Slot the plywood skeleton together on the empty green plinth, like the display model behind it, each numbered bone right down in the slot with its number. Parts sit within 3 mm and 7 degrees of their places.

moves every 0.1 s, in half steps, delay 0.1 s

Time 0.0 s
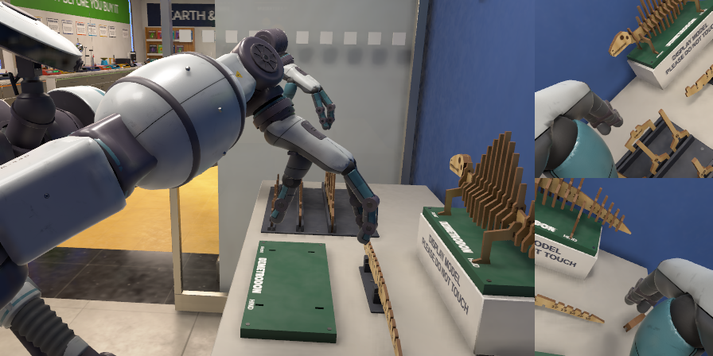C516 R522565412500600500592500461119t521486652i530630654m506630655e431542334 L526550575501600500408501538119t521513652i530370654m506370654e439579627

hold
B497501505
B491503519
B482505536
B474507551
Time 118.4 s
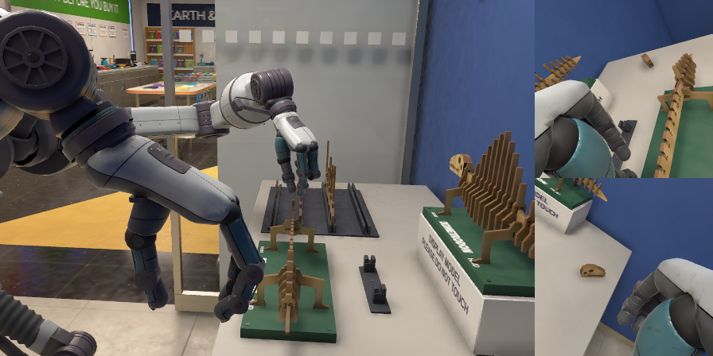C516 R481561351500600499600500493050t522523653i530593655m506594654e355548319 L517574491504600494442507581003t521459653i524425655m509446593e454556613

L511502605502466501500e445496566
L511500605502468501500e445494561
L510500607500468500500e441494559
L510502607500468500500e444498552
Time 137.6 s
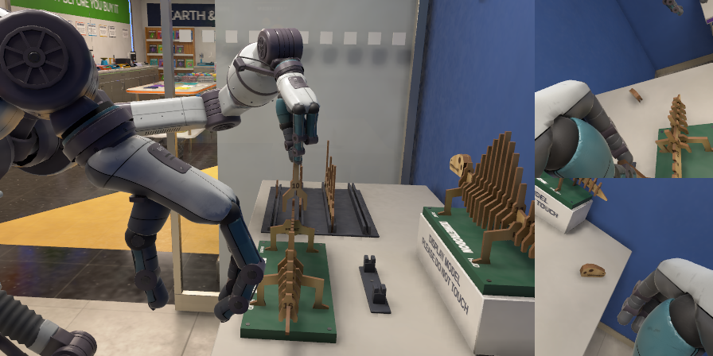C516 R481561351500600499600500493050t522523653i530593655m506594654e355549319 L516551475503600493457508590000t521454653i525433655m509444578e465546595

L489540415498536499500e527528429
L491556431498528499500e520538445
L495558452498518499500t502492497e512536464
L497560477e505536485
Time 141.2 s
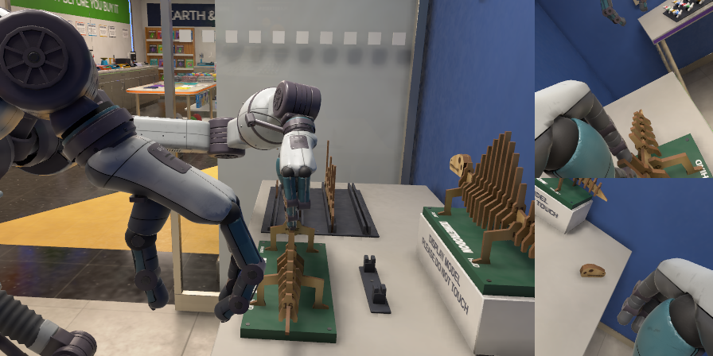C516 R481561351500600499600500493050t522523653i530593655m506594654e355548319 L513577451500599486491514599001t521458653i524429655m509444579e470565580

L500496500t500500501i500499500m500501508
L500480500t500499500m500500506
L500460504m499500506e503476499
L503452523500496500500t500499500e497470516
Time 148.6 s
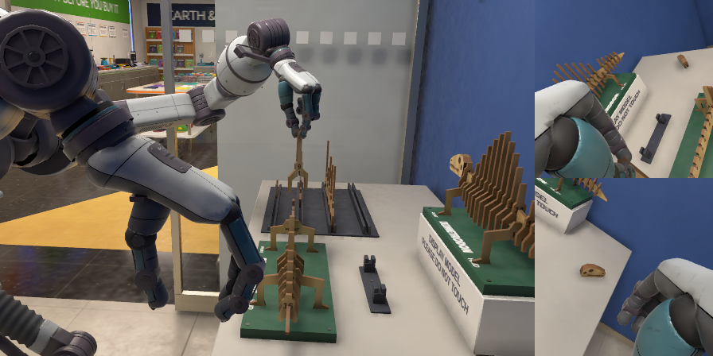C516 R481561351500600499600500493050t522523653i530593655m506594654e355549319 L519545508504600494432507573000t521452653i524430654m509444579e450545619

L488506397498538499500e548508429
L488508397498538499500e545506428
L489512399497538501500
L489516399497536501500
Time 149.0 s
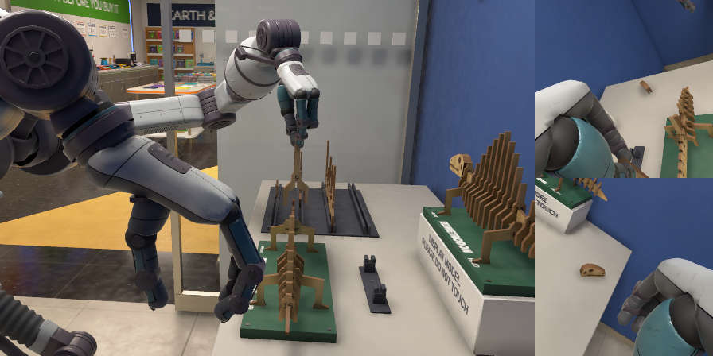C516 R481561351500600499600500493050t522523653i530593655m506594654e355548319 L517546486503600492455508589000t521452653i524430654m509444579e460546603

L489528401500536500500
L489538406500534500500
L492552422498526499500e523528442
L494562443498516499500
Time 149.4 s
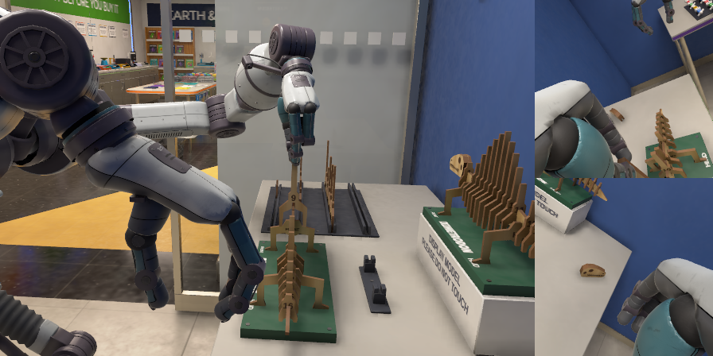C516 R481561351500600499600500493050t522523653i530593655m506594654e355548319 L514550467501600492478508597000t521452653i524430654m509444579e469550585

L495554472498508499500
L498540490
L500524500
hold
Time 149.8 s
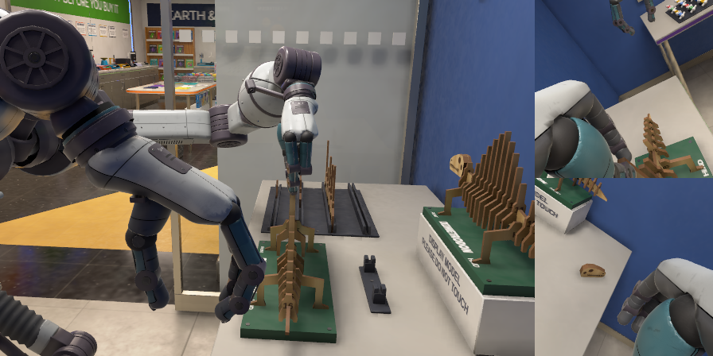C516 R481561351500600499600500493050t522523653i530593655m506594654e355549319 L513563456500600491488509599000t521452653i524430654m509444579e471556580

hold
hold
hold
hold
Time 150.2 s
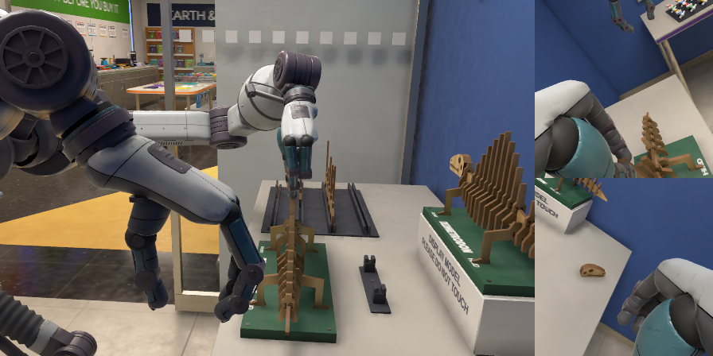C516 R481561351500600499600500493050t522523653i530593655m506594654e355549319 L513564456500600491488509599000t521452653i524430654m509444579e470557581

L499504502503500499500
L500508504505500498500
L500510504
L499508502
L500512500
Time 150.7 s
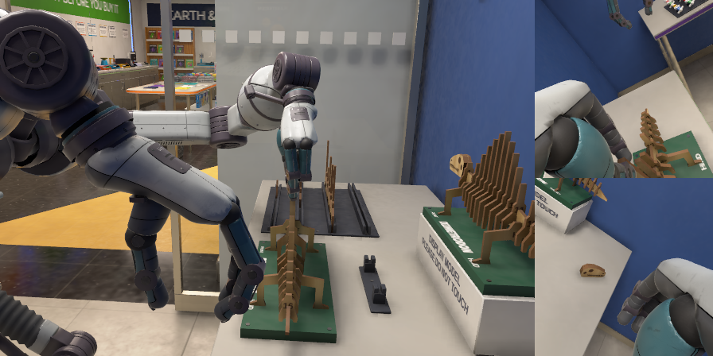C516 R481561351500600499600500493050t522523653i530593655m506594654e355549319 L513565457501600493488507599000t521452653i524430654m509444579e470557581

L500516500
L500518500
L500518500
L500516500t502494498i501507498m500500499
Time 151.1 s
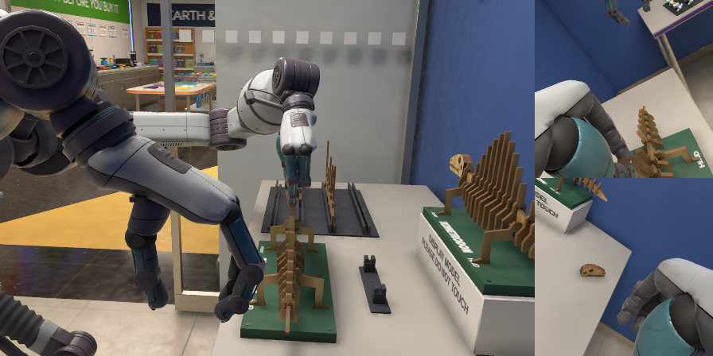C516 R481561351500600499600500493050t522523653i530593655m506594654e355549319 L513568457501600493488507599000t521452653i524430654m509444579e470559581

L500514500
L500512500
L500510500e498498504
hold
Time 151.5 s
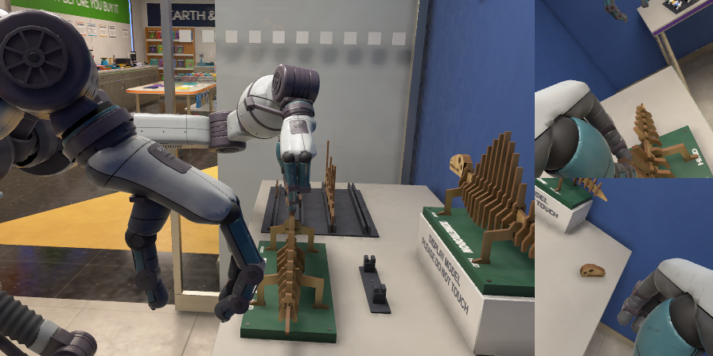C516 R481561351500600499600500493050t522523653i530593655m506594654e355549319 L513571457501600493488507599000t522452653i524430654m509444578e470561582

hold
hold
hold
L502500501t501497499i501503499
L501500503t500501500i500501500
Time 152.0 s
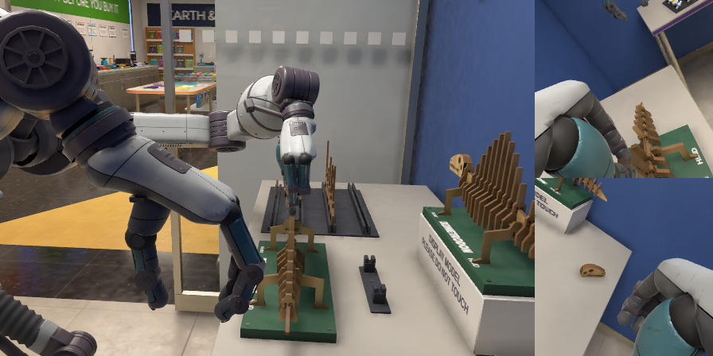C516 R481561351500600499600500493050t522523653i530593655m506594654e355549319 L513572457501600493488507599000t522452653i524430654m509444578e470560582

Li500499500
hold
Lt500501500i500499500
L499500502i499498500
L501498503t500503500i499497500
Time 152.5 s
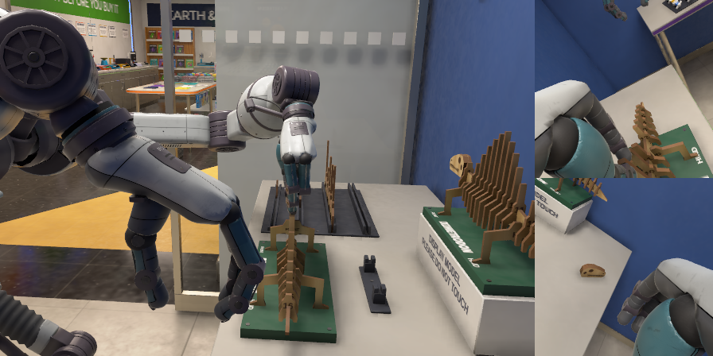C516 R481561351500600499600500493050t522523653i530593655m506594654e355549319 L513572457501600493488507599000t522454653i524429654m509444578e470560582

L501496503t500502500
L499496502t500503500m500501505
L499492502t500503500i500499500
L500476500i500499500m500501510
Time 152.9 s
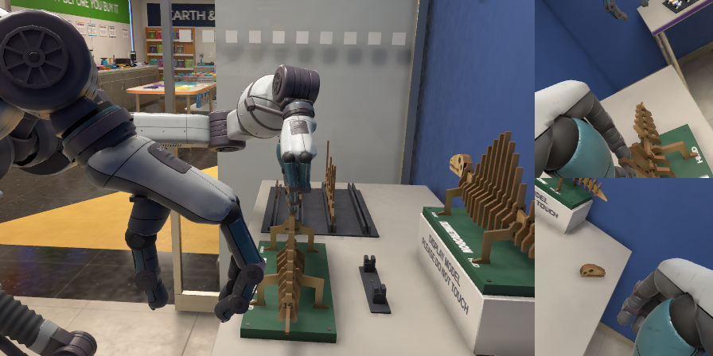C516 R481561351500600499600500493050t522523653i530593655m506594654e355549319 L513571458501600493488507599001t521456653i524426655m509445579e469560583

L501458503500498500500
L505448519500496500500
L512450542500492500500m500500503
L522462571500480500500m500500503e482474551
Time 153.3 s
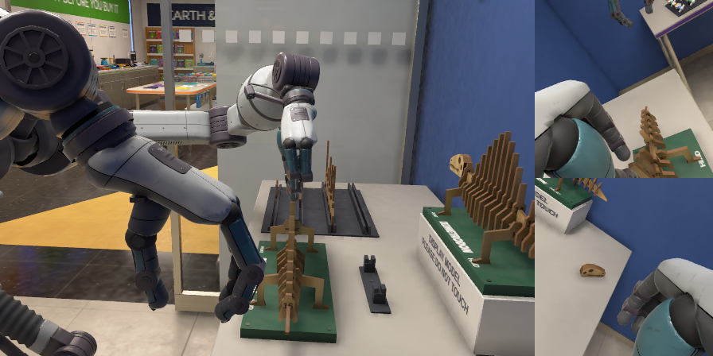C516 R481561351500600499600500493050t522523653i530593655m506594654e355549319 L514564459501600493487507599003t521459653i524425655m509446589e470556583

L526476590500470500500e470480574
L527490599500466500500m500500503e466490577
L525498598500464500500e463496575
L528504595502462501500e459498574
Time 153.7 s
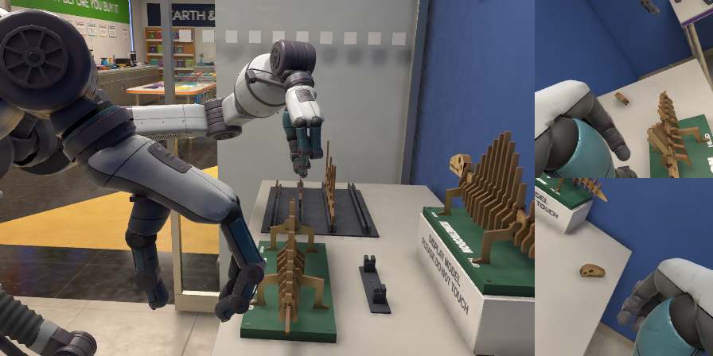C516 R481561351500600499600500493050t522523653i530593655m506594654e355549319 L518558475502600493471507596003t521459653i524425655m509446591e464552597

L528504595500462500500e459496569
L526510594500464500500e458498567
L528510595500464500500
L526506594500462500500
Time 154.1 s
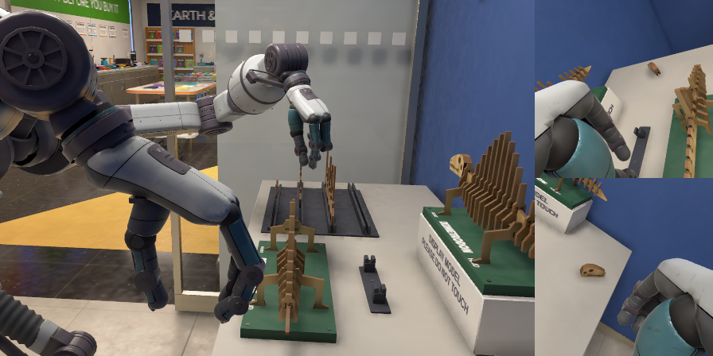C516 R481561351500600500600500493050t522523653i530593655m506594654e355549319 L524559495503600494446507584002t521459653i524425655m509446593e455552612

L526510594502462501500
L526508594502464501500e459496550
L526508594500464500500e461494544
L528508595501462498500e463496540
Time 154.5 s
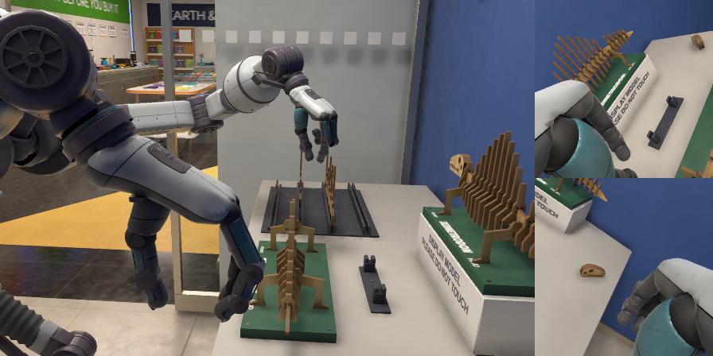C516 R481561351500600499600500493050t522523653i530593655m506594654e355548319 L531561519504600495423507563003t521459653i524425655m509446593e446552623

L528512595503462499500e464498537
L528510595503462499500e466498533
L526508594502462501500e467498531
L526510594500464500500e471500527
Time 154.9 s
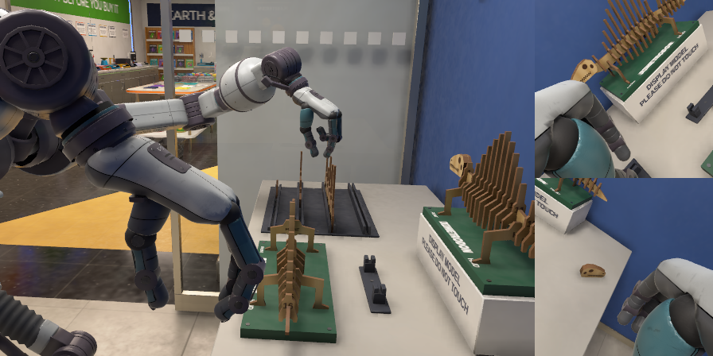C516 R481561351500600499600500493050t522523653i530593655m506594654e355549319 L537563540506600496408507539003t521459653i524425655m509446593e438552632

L528512595503464499500e472500525
L528512595503462499500
L527512593502462501500
L528516595502464501500
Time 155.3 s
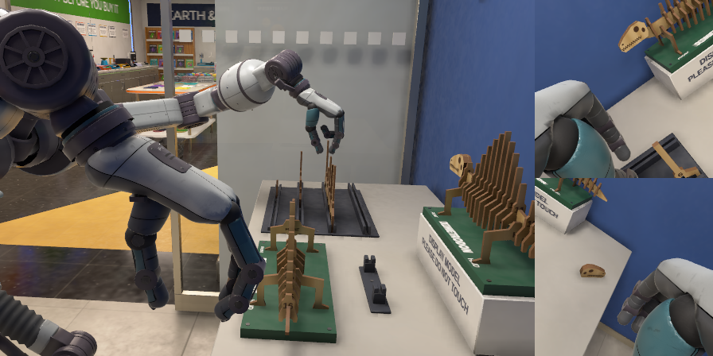C516 R481561351500600499600500493050t522523653i530593655m506594654e355549319 L543565560506600498401506512003t521459653i524425655m509446593e432552637

L527520597503468499500e480502515
L525524587503476499500e480502515
L522526575501486498500e484506512
L514532543e487510510
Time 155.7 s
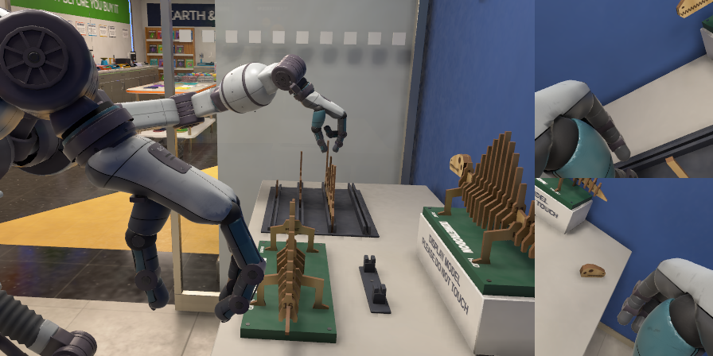C516 R481561351500600499600500493050t522523653i530593655m506594654e355549319 L548569581506600500401506488003t521459653i524425655m509446593e428552640

L505534518
L501532503
L500526500
L498518499
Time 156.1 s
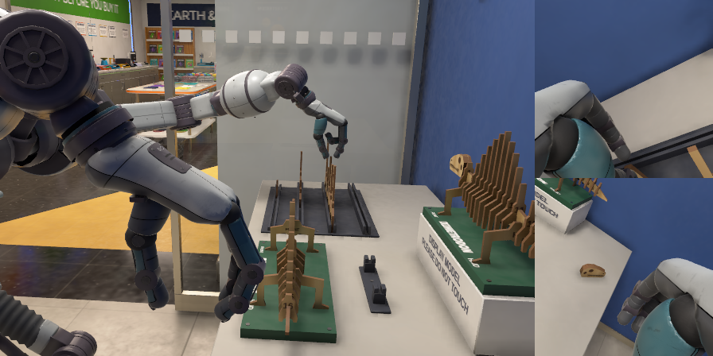C516 R481561351500600499600500493050t522523653i530593655m506594654e355549319 L550575587506600500401506486003t521459653i524425655m509446593e426555642

hold
hold
hold
Lt500498500i500502500
L503500499t500497500i500504500
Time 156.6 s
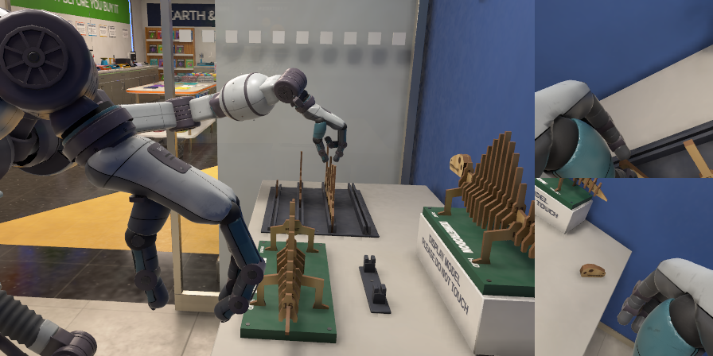C516 R481561351500600499600500493050t522523653i530593655m506594654e355549319 L550578587507600500401507486002t521459653i524425655m509446593e425556642

hold
Lt500497500i501504500
Lt500497500i501504500
hold
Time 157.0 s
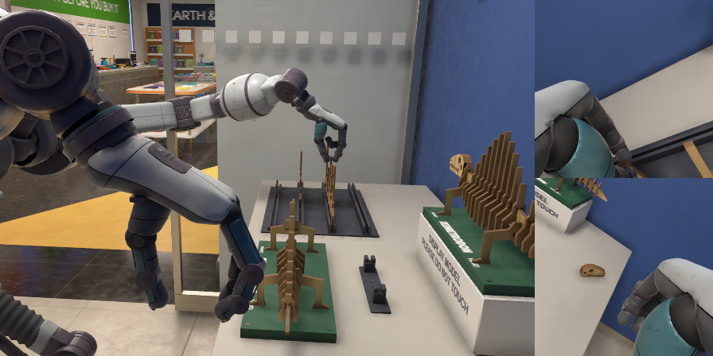C516 R481561351500600499600500493050t522523653i530593655m506594654e355549319 L550578587507600500401506486000t522455653i524429655m509446593e426556642

Lt500499500
Lt500498499i500502499m500500499
L500502500t500495498i500505498m500500496
Lt501493498i501507498
L500500500m500500496
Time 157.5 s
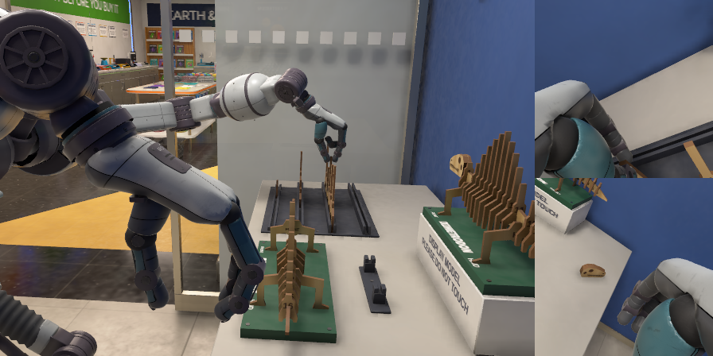C516 R481561351500600499600500493050t522523653i530593655m506594654e355549319 L550579587507600500401506486000t522454653i525431655m509446592e426556642

L500496500i501506498m500500496
L500492500t501493498i501507497m500500496
L500486500i501507498m500500496
L500478500m500500496
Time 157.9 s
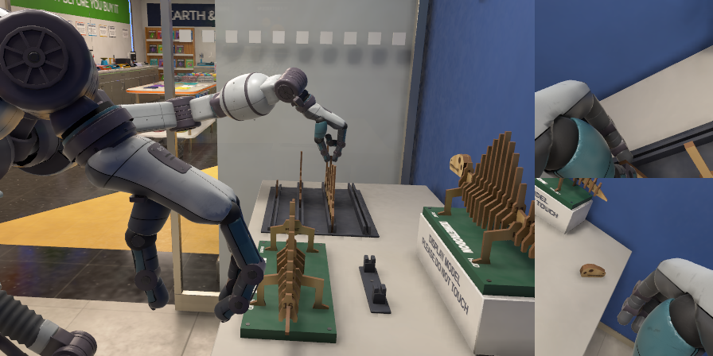C516 R481561351500600499600500493050t522523653i530593655m506594654e355549319 L550578587507600500401507486000t522454653i525432654m509446586e426555642

L500470500
L498458499m500500496
L498440499e509474493
L500418500
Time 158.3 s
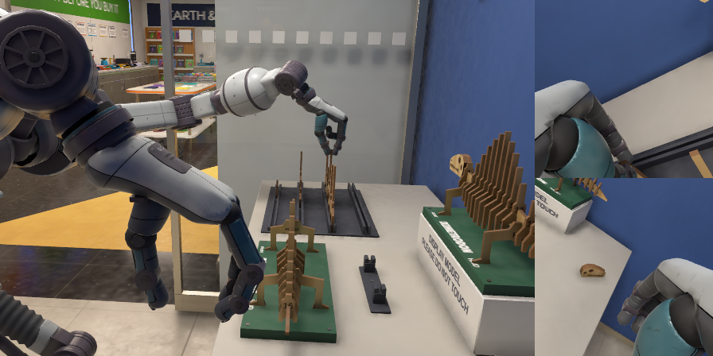C516 R481561351500600499600500493050t522523653i530593655m506594654e355549319 L550571587507600500401507486000t522454653i525432655m509446582e427554641

L500398500m500499498
L500392496502504501500
L499392493502510501500e522456479
L495398476500518500500e523456477
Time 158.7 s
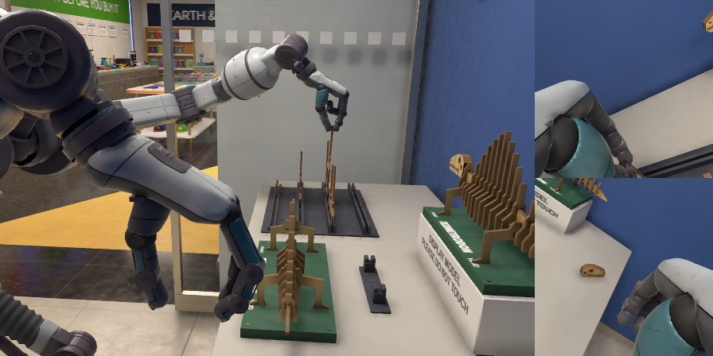C516 R481561351500600499600500493050t522523653i530593655m506594654e355548319 L550551587507600500401507488000t522454653i525432655m509445579e431547638

Re498500499 L487406455500528500500e523464477
L478428429500534500500e526474474
L473450412500536500500e523480477
L472472400500536500500
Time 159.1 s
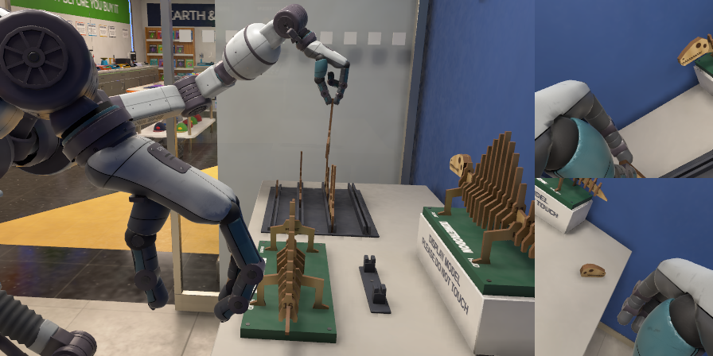C516 R481561351500600499600500493050t522523653i530593655m506594654e355549319 L547532577507600499400507507000t522454653i525432655m509445579e436539633

L471488396498536499500
L470500393497536501500
L468508394499536502500e523506477
L468512392499538502500e524506475
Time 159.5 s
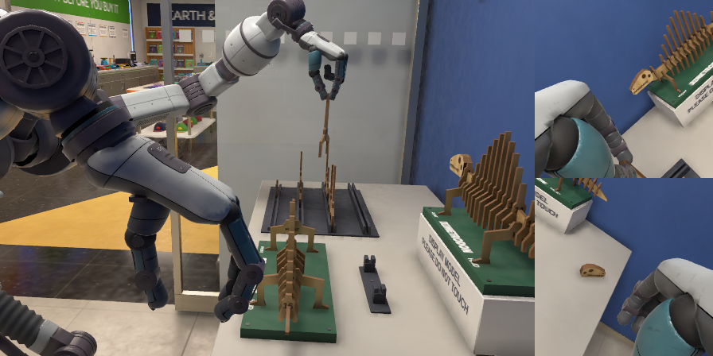C516 R481561351500600499600500493050t522523653i530593655m506594654e355549319 L541528555507600497406507533000t522454653i525432655m509445579e441538628

L468510392497538501500e528510471
L470510393497538501500e530510467
L470510393497536501500e531508463
L468512392497536501500e537510455
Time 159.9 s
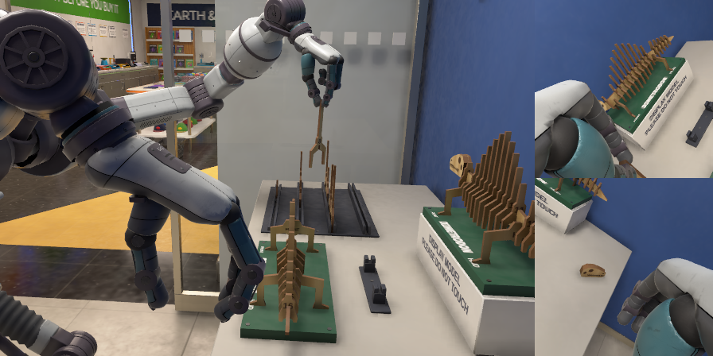C516 R481561351500600499600500493050t522523653i530593655m506594654e355549319 L534530532506600496419507558000t522454653i525432655m509445579e447539621

L468516392497536501500e539514451
L470514393497538501500e538510449
L470516393497538501500e537508446
L469520395498536499500
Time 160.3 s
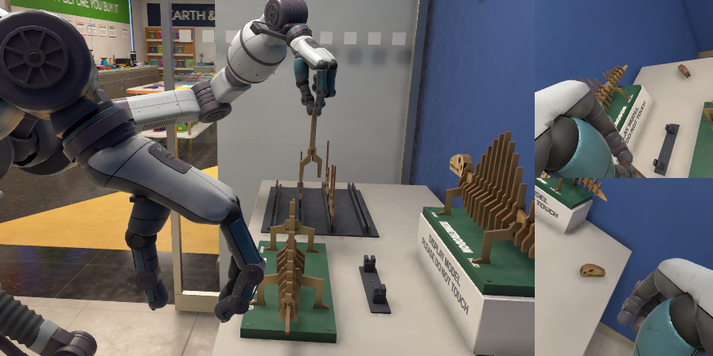C516 R481561351500600499600500493050t522523653i530593655m506594654e355549319 L527532509504600493438508578000t522454653i525432655m509445579e455541611

L469522395500536500500
L471528396499536502500
L470534398497536501500
L471542402498536499500e529526438
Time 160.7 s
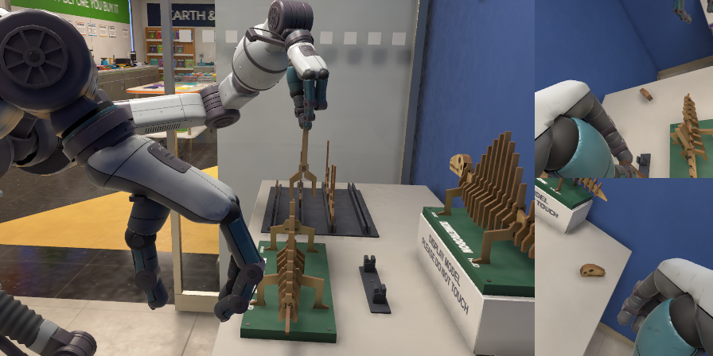C516 R481561351500600499600500493050t522523653i530593655m506594654e355548319 L521537486502600492461508592000t522454653i525432655m509445579e464544597

L474550410498534499500e526526441
L478560425499526502500
L485570445499518502500
L490566467498510499500
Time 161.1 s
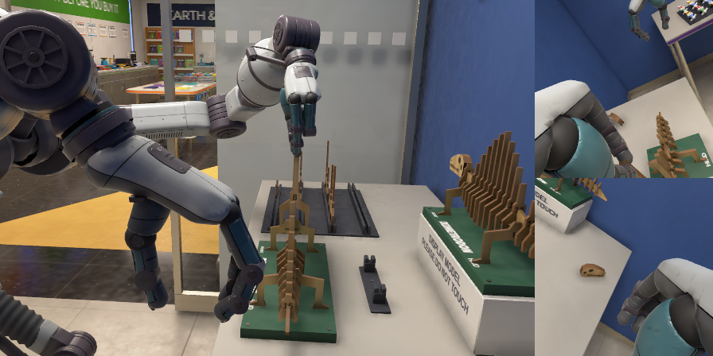C516 R481561351500600499600500493050t522523653i530593655m506594654e355549319 L515546468501600491483509598000t522454653i525432655m509445579e469550584

L495552487
L498530499
L499512502
L500504500
